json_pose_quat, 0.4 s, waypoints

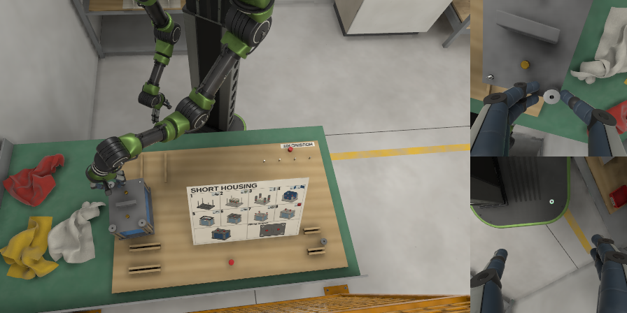R 128 -222 549, 0 0 -100, 100 0 0, 126, tips 0 -75 146, 12 74 147, -12 74 147. L 699 -22 1006, 1 0 -100, 71 -70 0, 31, tips 0 26 146, 12 -22 146, -12 -22 146. Base. Camera 872 469 2075, -40 -11 -91, -40 91 7
{"right": {"position": [0.128, -0.222, 0.549], "rotation": [0.000, -0.707, -0.707, -0.001], "gripper": 0.126, "thumb": [0.000, -0.075, 0.146], "index": [0.012, 0.074, 0.147], "middle": [-0.012, 0.074, 0.147]}, "left": {"position": [0.699, -0.022, 1.006], "rotation": [0.000, 0.922, 0.387, 0.004], "gripper": 0.031, "thumb": [0.000, 0.026, 0.146], "index": [0.012, -0.022, 0.146], "middle": [-0.012, -0.022, 0.146]}, "base": [0.000, 0.000, 0.000]}

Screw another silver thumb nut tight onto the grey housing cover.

{"right": {"position": [0.128, -0.222, 0.548]}, "left": {"position": [0.703, -0.028, 1.006], "rotation": [-0.001, 0.922, 0.386, 0.002], "gripper": 0.029, "thumb": [0.000, 0.023, 0.146], "index": [0.012, -0.023, 0.147], "middle": [-0.012, -0.022, 0.147]}}
